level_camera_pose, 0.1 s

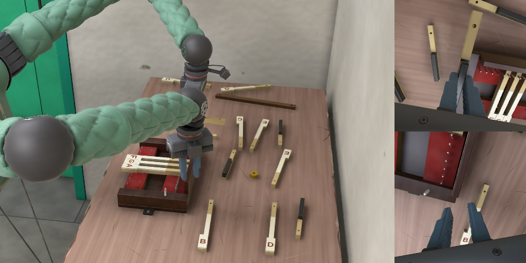R -14 903 1238, 0 100 0, 94 0 35, 24. L -1 883 1522, -2 100 1, -19 0 -98, 10. Base. Camera 1024, 0 53 85, 100 -1 0
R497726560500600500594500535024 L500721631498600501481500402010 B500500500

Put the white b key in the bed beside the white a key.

R501729552500600500598500518024 L490720620498600500483500402000
